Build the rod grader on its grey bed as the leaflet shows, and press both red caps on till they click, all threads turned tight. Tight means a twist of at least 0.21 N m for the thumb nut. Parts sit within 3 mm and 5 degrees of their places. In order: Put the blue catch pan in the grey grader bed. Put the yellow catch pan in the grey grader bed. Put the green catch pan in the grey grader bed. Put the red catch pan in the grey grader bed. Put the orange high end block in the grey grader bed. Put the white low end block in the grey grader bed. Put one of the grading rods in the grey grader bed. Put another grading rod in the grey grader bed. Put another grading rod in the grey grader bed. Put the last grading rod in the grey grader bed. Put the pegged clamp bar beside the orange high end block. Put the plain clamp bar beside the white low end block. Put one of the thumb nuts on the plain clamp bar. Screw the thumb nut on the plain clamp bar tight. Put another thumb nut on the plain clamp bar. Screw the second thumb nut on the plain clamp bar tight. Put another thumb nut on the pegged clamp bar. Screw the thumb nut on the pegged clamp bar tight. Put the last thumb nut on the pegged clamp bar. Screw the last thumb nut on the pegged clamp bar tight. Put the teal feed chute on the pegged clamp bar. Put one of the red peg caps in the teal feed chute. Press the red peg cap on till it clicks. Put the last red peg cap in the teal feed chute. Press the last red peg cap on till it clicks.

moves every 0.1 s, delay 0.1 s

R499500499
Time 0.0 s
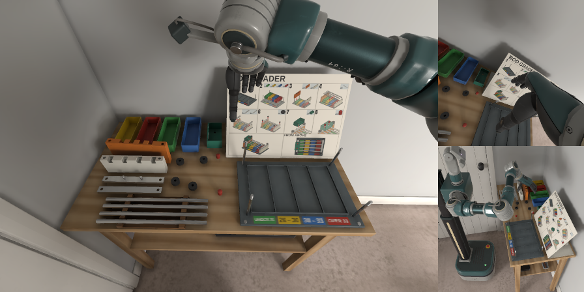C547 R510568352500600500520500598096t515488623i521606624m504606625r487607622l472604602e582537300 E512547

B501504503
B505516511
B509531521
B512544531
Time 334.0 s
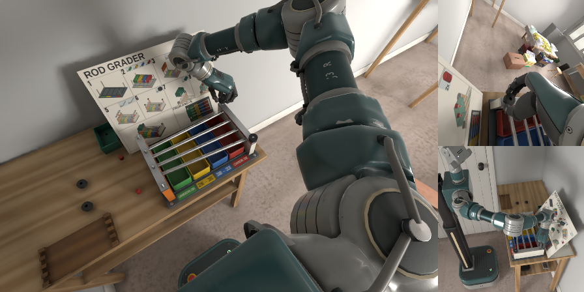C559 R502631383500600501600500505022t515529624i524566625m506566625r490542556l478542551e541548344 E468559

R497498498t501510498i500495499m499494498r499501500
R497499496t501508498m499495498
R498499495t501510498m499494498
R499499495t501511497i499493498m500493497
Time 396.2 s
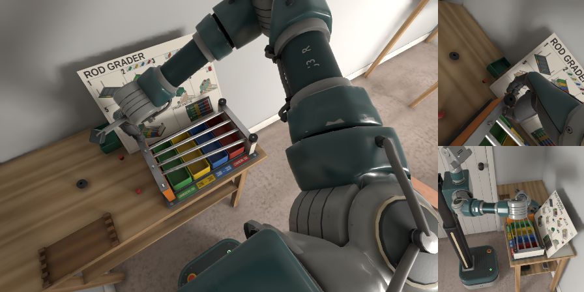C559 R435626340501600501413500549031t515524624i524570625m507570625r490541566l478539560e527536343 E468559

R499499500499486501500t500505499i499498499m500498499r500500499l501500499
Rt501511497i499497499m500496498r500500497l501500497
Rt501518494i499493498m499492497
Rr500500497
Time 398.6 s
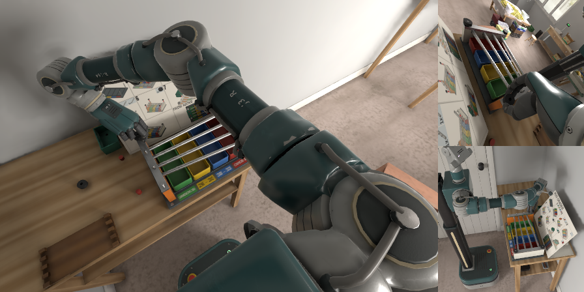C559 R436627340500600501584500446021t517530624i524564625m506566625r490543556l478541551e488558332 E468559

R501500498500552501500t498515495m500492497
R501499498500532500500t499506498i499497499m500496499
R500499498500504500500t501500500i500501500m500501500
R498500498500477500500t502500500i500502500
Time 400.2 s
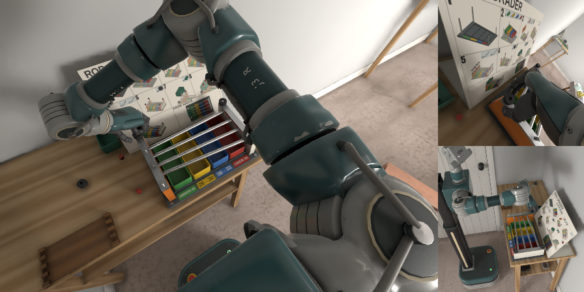C559 R435626340499600501539500592033t516523624i524571625m507571625r490542560l478539555e499541337 E468559

R501500499500445500500r500500502
R501499499500445500500r499500503l500500502
R500499499500446500500
R500499500500446500500l500500502
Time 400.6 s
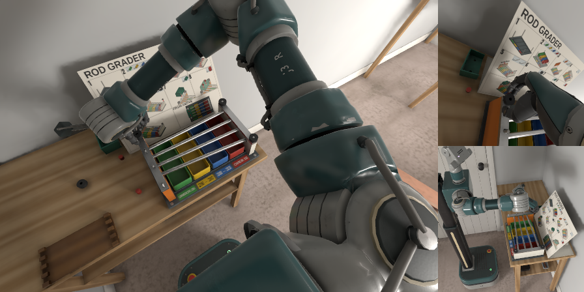C559 R435626339500600500468500595033t516523624i524571625m507571625r490541562l479539557e512538341 E468559

R501500500499446500500t499501500m500499500r500499503l500500502
R501499501499456501500t499506500i500494500m500493500
R499499501500469501500t499510500i500489500m500490500e518502502
R498499500500483501500t500504500i500495500m500499500l501500500
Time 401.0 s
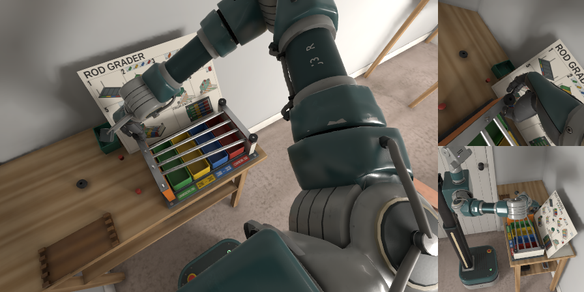C559 R435626340501600501411500546031t515524624i524571625m506570625r490541565l478539559e526534342 E468559

Rt501502499i499502500m500500499r500500499
Rt501510497i499502499m500498498r500500497l501500497
R500500499t501509497i499500499
R500500499500502500500t500508499i500497500m500495499r500500497
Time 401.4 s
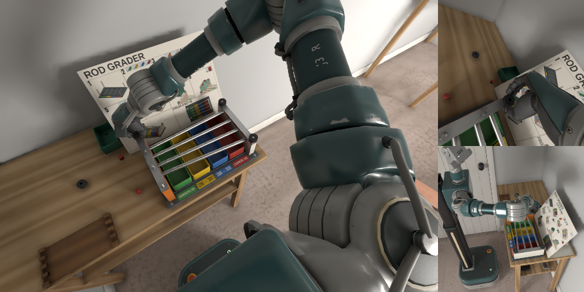C559 R435626340500600501405500532024t515528624i523567625m507567625r490540564l479539558e529536343 E468559

R499500498500516500500t501508498m500494498r500500497l501500498e503521504
R499500499500535500500t501510498i500496500m499493498l501501498
R499500499500548500500t502513496i499496498m499492497r500500497l501501498
R498500498501552500500t501515496i499495498m499491497l500500498
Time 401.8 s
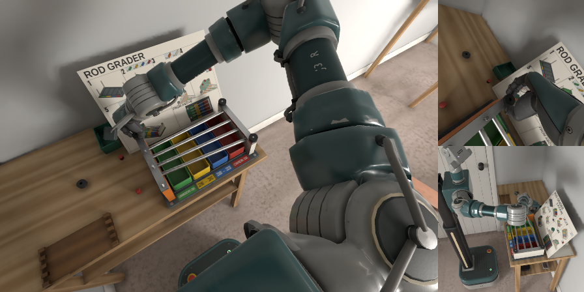C559 R435626340500600500416500555023t515529624i524566625m507567625r490540561l479540556e529542344 E468559

R498500498501554500500t501516495i499494498m500490497r500501497l500500498
R499499499500554500500t502517495l500500498
R499499498500554500500t502518494i499493498m500489496r500501498l500501498e455505489
R499500498501554499500r500501498
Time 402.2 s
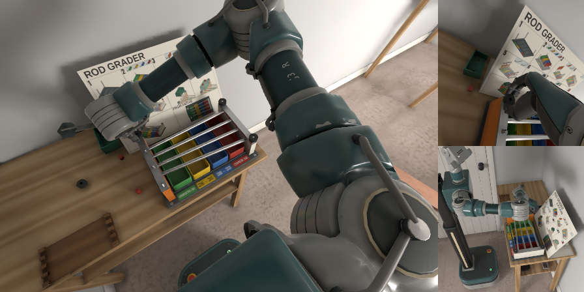C559 R435626340498600500489500599021t515530624i523565624m506567625r490541558l479540553e509548341 E468559

R499500498501554499500
R499499498500554500500
R500500498499554500500t501517495r500501499l500501499
R500500498499554499500
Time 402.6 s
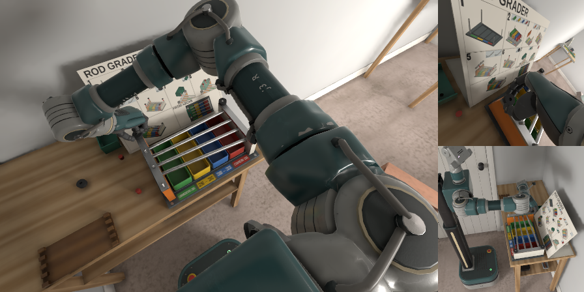C559 R435626340499600501556500583021t515530624i523565624m506567625r490542557l478541552e497552337 E468559

R500500498500553499500
R500500498500553500500
R500500498500553500500e481484489
R500500498500553500500e484478491
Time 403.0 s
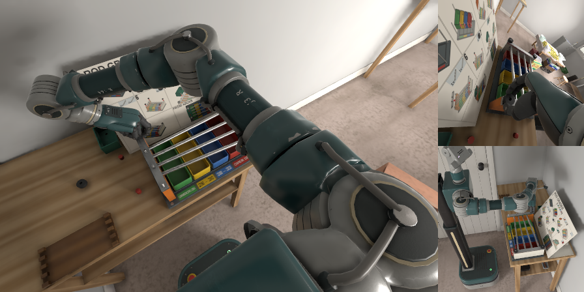C559 R435626340500600501599500517021t516530624i523565624m506567625r490543556l478542551e489560333 E468559

R500499499501554501500
R501499499500553501500
R501500499499553501500
R501500498500553501500t498513496i499495499m500491497
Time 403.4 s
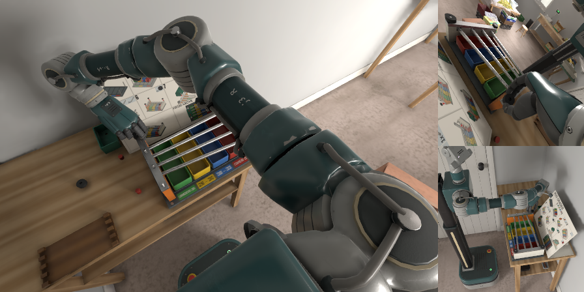C559 R436626340500600501575500433021t517530624i523565624m506566625r490543556l478542551e490558333 E468559

R501499498500536500500t499507499i500497500m500496499
R500499498500510500500t501500500i500501500m499500500
R499500498500482500500t502500500m500501500
R498500498500460500500t501499500i500502500m500502500
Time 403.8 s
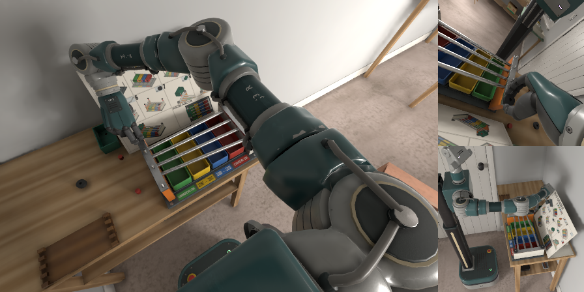C559 R435626340500600501542500409023t516528624i524565625m506567625r490543556l478542551e495559336 E468559

R498500498500448500500t500499500i500503500m500503500
R499499498501444500500t499497500i500503500m500504500
R500499499501443499500i500503500e488485492
R500499499501444499500m500501500
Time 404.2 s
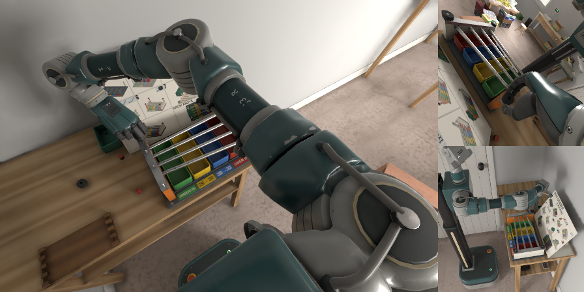C559 R435626340499600500594501467029t517526624i524570625m506571625r490543556l478542551e486555331 E468559

R499499498500444499500t500498500r500500501l500500501
R500499498500445499500t499498500i500499500r500500503l500498504
R501499498501445500500i500499500r500499504l500499503
R501499498500445500500r500499502e517475507
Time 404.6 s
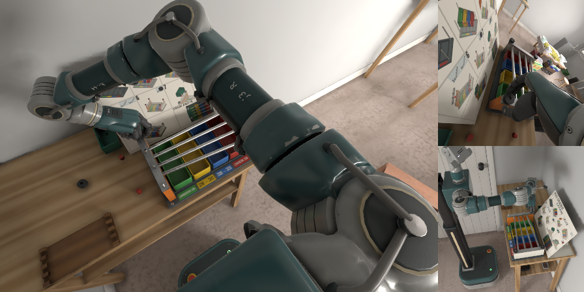C559 R435627340500600500592500539032t517524624i524571625m506571625r490542557l478541552e488549332 E468559

R501499498500445500500t499499500i500501500r500500502l500500502
R500499498500445500500r500500502e530492514
R500500499500445500500l501498504
R501500500500445500500r500500502
